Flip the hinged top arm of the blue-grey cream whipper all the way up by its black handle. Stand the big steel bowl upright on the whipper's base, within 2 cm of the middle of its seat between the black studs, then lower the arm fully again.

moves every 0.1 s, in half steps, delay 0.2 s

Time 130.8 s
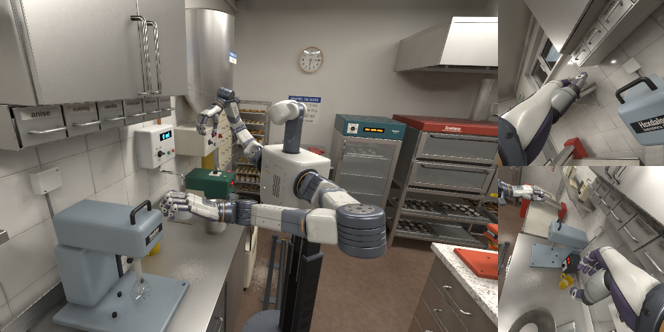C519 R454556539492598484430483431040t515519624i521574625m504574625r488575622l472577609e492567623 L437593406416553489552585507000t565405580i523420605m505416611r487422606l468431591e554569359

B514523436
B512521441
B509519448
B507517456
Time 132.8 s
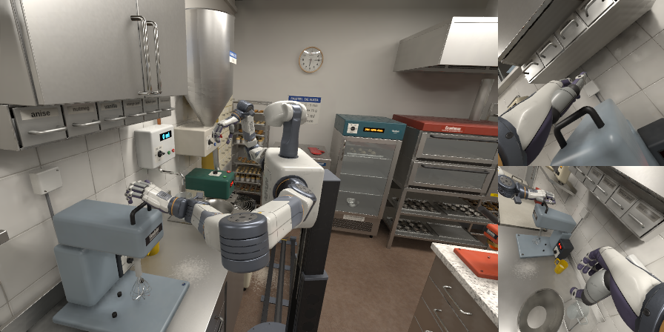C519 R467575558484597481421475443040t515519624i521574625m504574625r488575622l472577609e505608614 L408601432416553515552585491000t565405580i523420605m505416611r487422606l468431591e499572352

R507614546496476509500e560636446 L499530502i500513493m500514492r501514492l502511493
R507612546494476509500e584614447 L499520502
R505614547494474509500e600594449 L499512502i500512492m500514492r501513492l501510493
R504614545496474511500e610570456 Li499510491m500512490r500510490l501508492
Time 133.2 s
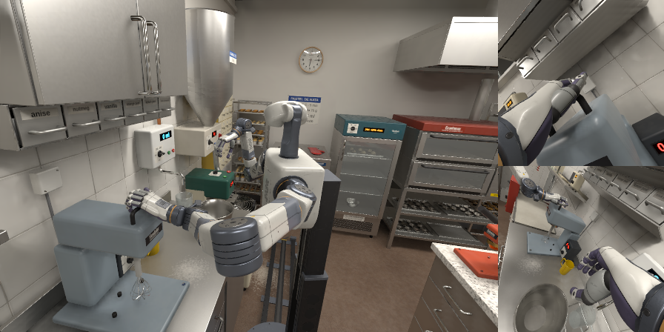C519 R468600567481594473435467431040t515519624i521574625m504574625r488575622l472577609e514637603 L407607432416553516552585490000t565405580i523432598m505429604r488434598l470441585e496575353

R504614545496476511500e611548465 L498502499i499509490m500510490r500509490l501507491
R504612545494476510500e609526475 Li500508490m500508489r500508489l501505491
R504612545494476509500e601504484 L498498499i501506490m500507489r500506489l500503494
R502614544496474511500e590486495 L499496502i500506490m500507489r500506489l500499502
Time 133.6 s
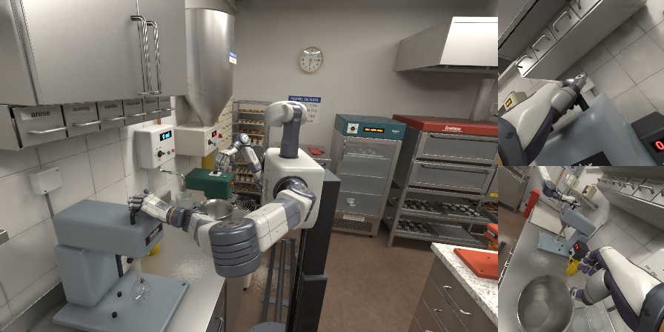C519 R469620575480592466448461424040t515519624i521574625m504574625r488575622l472577609e536648595 L407608432417553516552585490000t565405580i522442587m505440593r488445587l471449575e496576353

R504614545496474511500e575472506 Li500506489m500507488r500506489
R503614546496476511500e553470513 L500498500i500505489m500506488r500506488
R503602542496478509500e531470519 Li500500501m500504492r500503493l500500499
R501588535496482509500e509482514 Lt499499500i500499500m500499500r501500500l500501499
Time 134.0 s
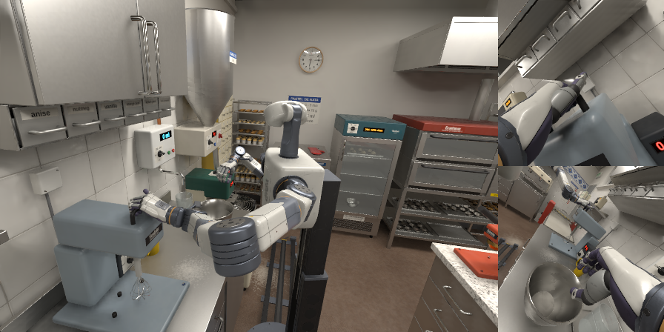C519 R470645585480589458467454418040t515519624i521574625m504574625r488575622l472577609e551644595 L406608433416553516552585490000t565405580i522450572m505450575r488453570l471448577e496575353

R500568526497486507500e498490510 L498496499t497499500i500500499m500500499r500499500l500501499
R502546518499490504500e494492509 Lt496498499i500500499r500500499l500501499
R500526511499494502500e498490510 Lt496498499i500500498m500500498r500500499l500501498
L500496500t495498499i500500498m500500498r500500499
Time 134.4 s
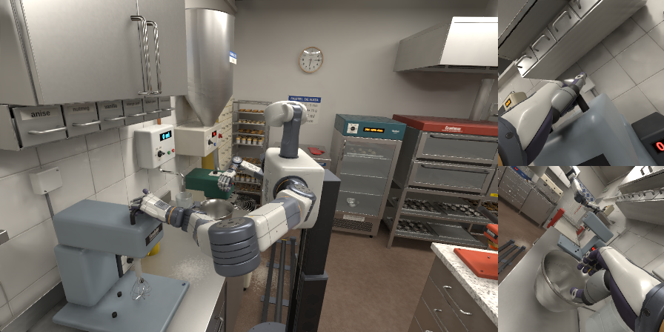C519 R470657589481587454476451416040t515519624i521574625m504574625r488575622l472577609e552641598 L406608433416553516552585490000t561403579i522450574m505450574r488453569l471449575e496575353

R502502501 Lt495498499r500500499l500501498
Lt496498499i500500497m500500497r500500498
Lt497499499i500500497m500500497r500500498
L502496501r500500498l500501499
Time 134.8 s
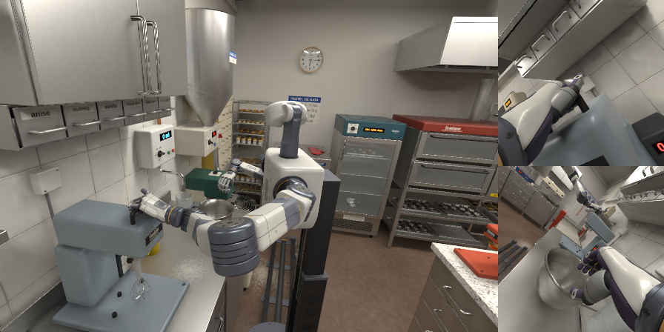C519 R470658589481587454477450416040t515519624i521574625m504574625r488575622l472577609e552640598 L405608433416552516551585490000t556401578i522451572m505451572r488453568l471450573e495576353

L496488500499500497500i500500497m500500497r500500498
L488478502498500495500r500500498l500501499
L483464504499500493500i500500498m500500497r500500498
L479452504497500490500i500500498m500500497r500500498l500501499e501456509
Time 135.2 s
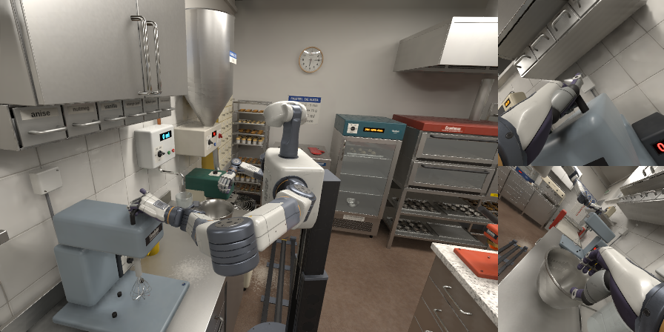C519 R470658589481587454477451416040t515519624i521574625m504574625r488575622l472577609e552640598 L405607433417553516552585490000t554400578i522453569m505453569r488454565l471451572e495575354

L467438506497500486500i500500497e498440516
L458430509495500481500m500500497r500500498e497426523
L446422511494500476500i500500497l500501499e494418532
L437422512494500476500t503501501m500500497r500500498e489410543
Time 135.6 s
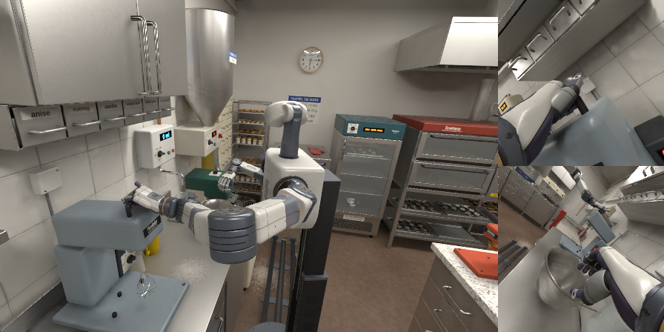C519 R470658589481587454477451416040t515519624i521574625m504574625r488575622l472577609e552640598 L398597434421560515559580489000t555400577i522455567m505455567r488455563l471452572e494567356

L428424514495500474500t506502502i500500497
L421430516493500474500t508503502m500499497r500500498l500500499
L414436515493500474500t506503501i501500497m500499497
L410442516493498474500m500499497r499500498e472426581
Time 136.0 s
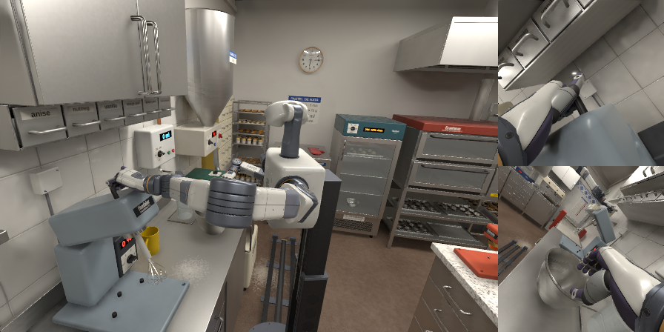C519 R470658589481587454477451416040t515519624i521574625m504574625r488575622l472577609e552640598 L386584436431571513570571487000t563403579i522457564m505456564r488457561l471453570e491552365

L407450517493498474500m500499497l500500499e466442585
L407460517495498474500i500500497m500499497r500500498e461458588
L412468516494500478500m500499497e456476584
L418476517493500480500m500499497r500499498l500500499e451498575
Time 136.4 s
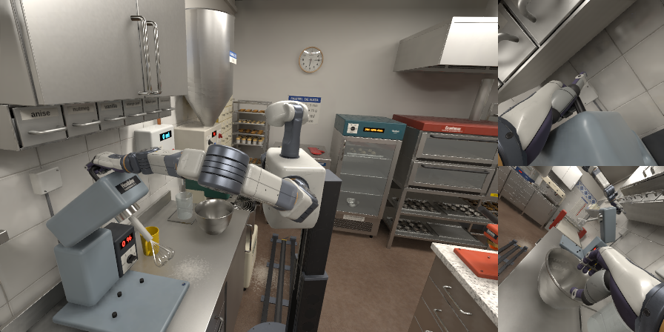C519 R470658589481587454477451416040t515519624i521574625m504574625r488575622l472577609e552640598 L373576439441580512578561486000t564404579i523458562m505457562r488457559l471453570e485542379

L428484514494500483500i500499498m500499497r500499498
L439492512495500485500i500499498l500500499
L451496510496500490500i500499498m500499497r500499498l500500499
L460498510494502493500i500499498
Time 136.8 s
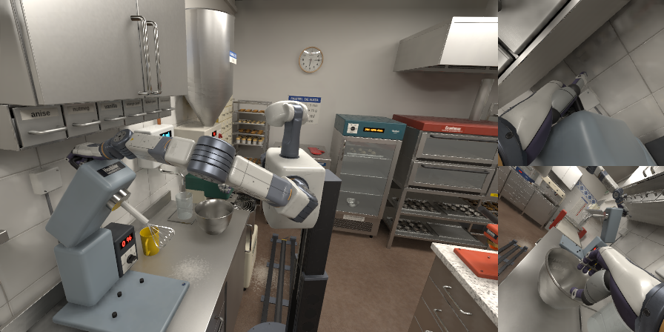C519 R470658589481587454477451416040t515519624i521574625m504574625r488575622l472577609e552640598 L359572441450586510585551485000t565405579i523459560m505459559r488458557l471454569e476544391

L467500508i500499498m500499497r500499498l500500499
L474502507496502499500
R495502502 L481504505m500499497r500499498l500500498
Lr500499498
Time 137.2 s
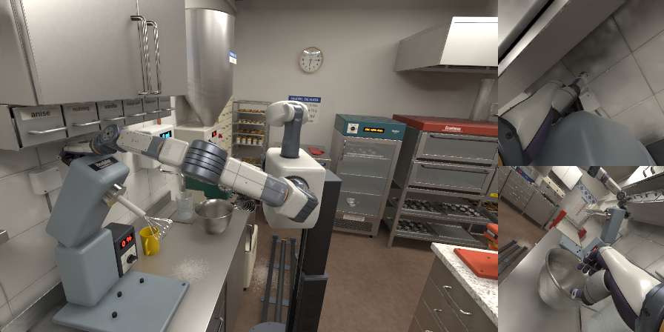C519 R471658589481587454477451416040t515519624i521574625m504574625r488575622l472577609e552640598 L356572442452587511586549485000t565405579i522460558m505460557r488459555l471455569e472547395

Lm500499497
Lr500499498l500500499
hold
R491514501 Lm500498499r500499498l500500499
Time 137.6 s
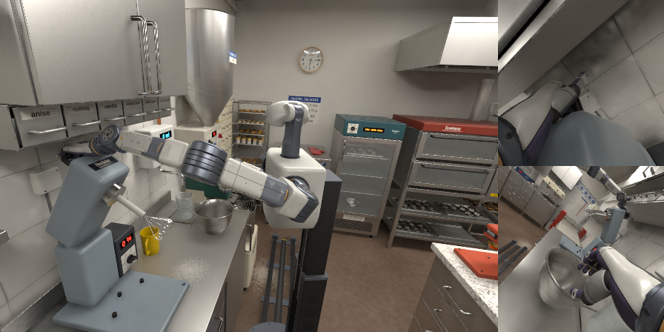C519 R471658589480587454477450416040t515519624i521574625m504574625r488575622l472577609e552640598 L355572442451587511585550485000t565405579i522460558m505460554r488459554l471456568e472547395

R487532499501498498500 Ll500500498
R484558496 Lr500499498
R481584493
R481592488t500511500i500489500m500489500r500489500l500489500 Lr500499498l500500498
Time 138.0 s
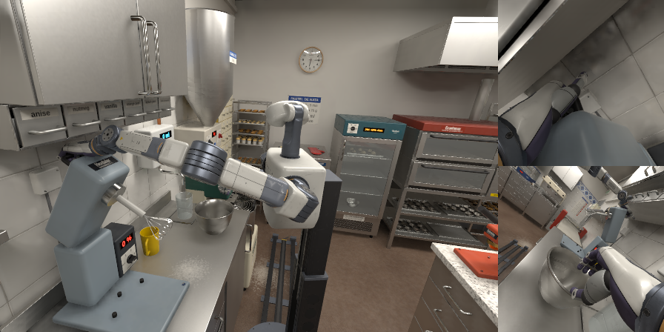C519 R469665589481587454477451416040t515519624i521574625m504574625r488575622l472577609e551641598 L355572442451586511585550485000t565405579i522460558m505459553r488459551l471457567e472547395

R484586487t500508499i500497499m500498499r500494500l500494500
R485566490t500503500i500497500m500496500l500497500
R488548491t500503500i500496500m500495500r500496500l500496500 L488504504r500499498
R491530496t500502501i500497501m500496501
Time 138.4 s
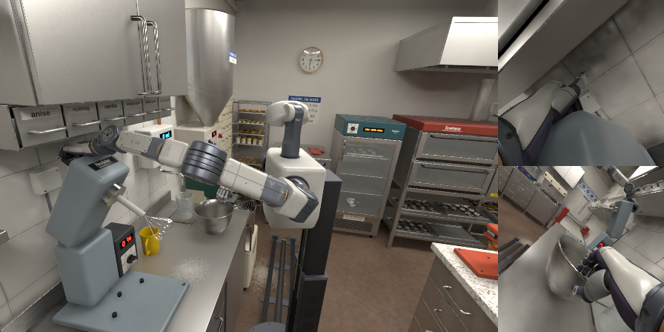C519 R468679586482587454477451416028t515527624i521569625m504570625r488569622l472570609e549646594 L355572442451586511585550485000t565405579i522461558m505459553r488458550l471457567e472547395

Rt500503500i500496500m500496500
Rt500506498i500496499m500497499
Rt501517495i500490497m500494498 Lr499499498
Rt500502500i500496500m500495500r500494500l500494500
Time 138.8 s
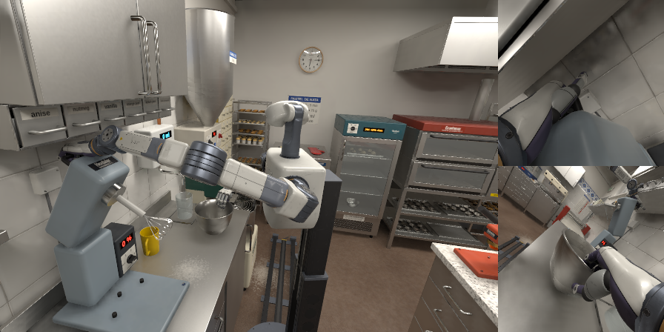C519 R467682585481587454477451416016t515532623i521563625m504563625r488564622l472566609e548647593 L355572442451586511585551485000t565405579i522461558m505459553r488458549l471458567e472547395

Rt500498502m500496501 Ll500500498
Rt499491503i500500502m500497501r500494500l500494500 Lr500499498
Ri500497501m500495500r500494500l500494500
Rt500496500i500495500m500494500r500494500l500494500
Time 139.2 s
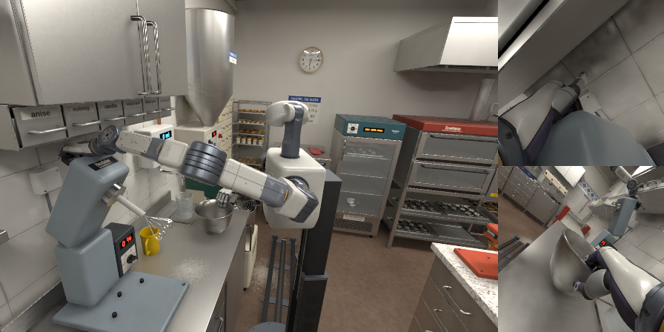C519 R467682585481587454477451416012t515531625i521560626m504557626r487558622l472559610e548647593 L355572442451586511585551484000t565405579i522461558m505459553r487458548l472458566e472547395

Ri500494500m500494500r500494499l501495500
Ri500494500l501498500 Ll500500499
Rt500507499i500497499m500499499l500498499
Rt501519495i499492496m500496497r500497500l500498499
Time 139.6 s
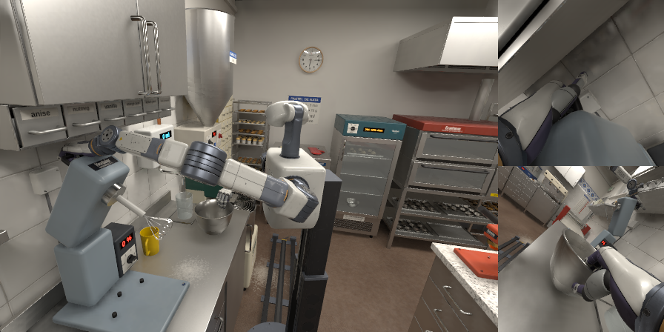C519 R467682585481587454477451416009t515529624i521554626m504552626r487551621l473554610e548647593 L355572442451586511585551484000t565405579i522461558m505459552r487458548l472458566e472547395

Rt503529489i499488493m500494496 Ll500500498
Rt504530486i499485492m501492496r500497500
Rt503528487m501492496r501495498l501498500
R495496502t503526488i500484493m501491496r501494497
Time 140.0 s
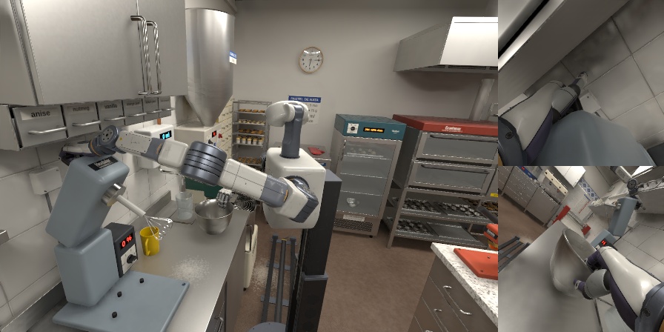C519 R467682585481587454477451416000t516538622i520551624m504550624r487550622l472553609e548647593 L355572442451586511585551484000t565405579i522461558m505459552r487458548l472459565e472548395

R495484502
R495464502i502483492
R493448501r501497499
R493440501e507484516
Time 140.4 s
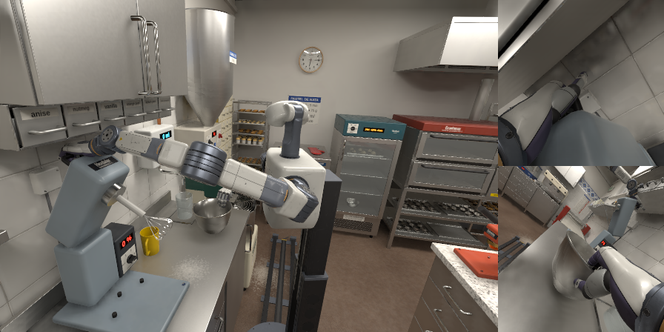C519 R467679585482587455477451416000t516538623i518551624m504549624r487546621l473551609e549646593 L355572442451586511585551484000t565405579i522461558m505459552r487458548l472459565e472548395

R495444502t500527487i498484492m500494496e507484516
R495460502 Ll500500499
hold
hold
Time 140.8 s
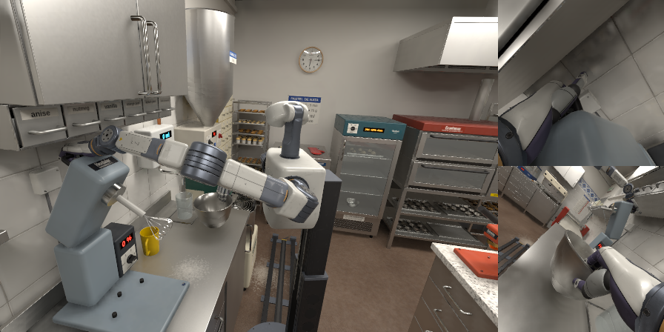C519 R467668586482587455477452415000t517538623i517551624m503548624r488546621l473551609e550643596 L355572442451586511585551484000t565405579i522461558m505459552r487458548l472459565e472548395

Rt500526488i502482492
R495502502497500501500
R494500498
R490500483t498527487i498484492
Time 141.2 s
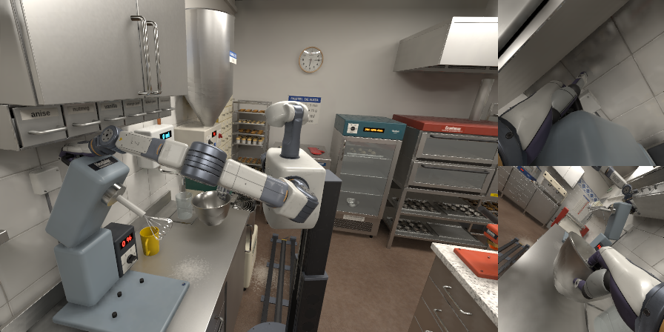C519 R467668585482587455477452416000t518538623i521551625m503548624r488546621l473551609e550643596 L355572442451586511585551484000t565405579i522461558m505459552r487458548l472459565e472548395

R484500464497500501500i497486493r501496498
R478502437497502501500
R471502415
R467500399497502501500t497529486i493489494m501494497
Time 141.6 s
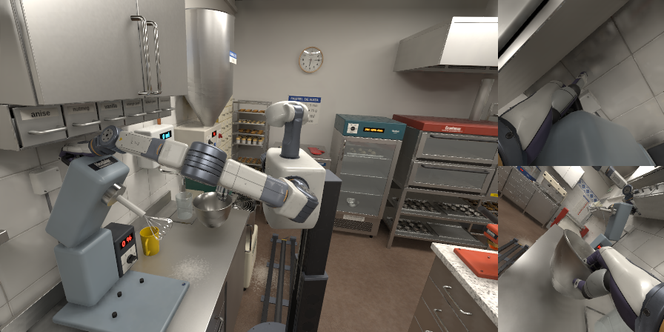C519 R465668579481587455477451416000t518537623i527549624m503548624r488547621l474552609e550645594 L355572442451586511585551484000t565405579i522461558m505459552r487458548l472459565e472548395

R466500392497502501500
R465500387497504501500t497528487i494487493l500498499
R464500385i498484492m501493496l499499500e488522476
R463498386497504501500t500526488i501483492e480522479
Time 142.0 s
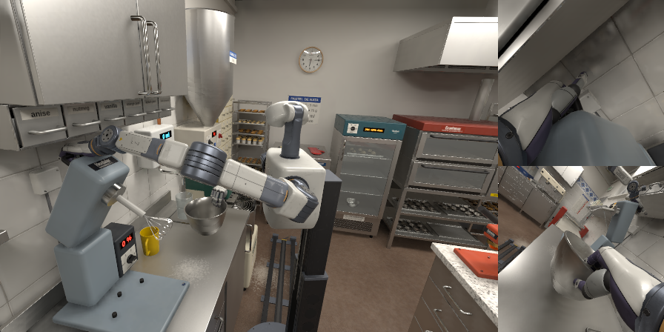C519 R460668557481587455476451416000t515538623i519552624m503549624r488547621l474551609e549651589 L355572442451586511585551484000t565405579i522461558m505459552r487458548l472459565e472548395

R465498387e474524474
R463500386e468530468
R464500385497502501500e462530466
R463500386497504501500e457532461
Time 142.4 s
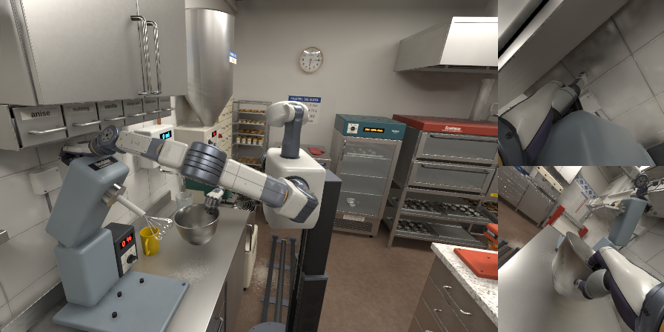C519 R453667532480587455474451416000t515538623i518551624m503549624r488547621l473550609e544655584 L355572442451586511585551484000t565405579i522461558m505459552r487458548l472459565e472548395

R464500385497504501500e453534455
R463500386497504501500e450534448
R464500385e448534441
R464500385497504501500e447532434
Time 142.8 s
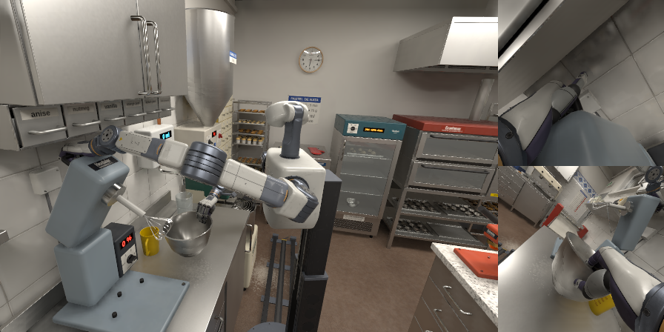C519 R448667512479587456473451417000t515538623i518551624m503549624r488547621l473550609e535661577 L355572442451586511585551484000t565405579i522461558m505459552r487458548l472459565e472548395

R462500384e447530427
R463500386497504501500e448524421
R463500386e450520415
R459502387t499526488i502482492m502492496r500497498l500499500e446514418
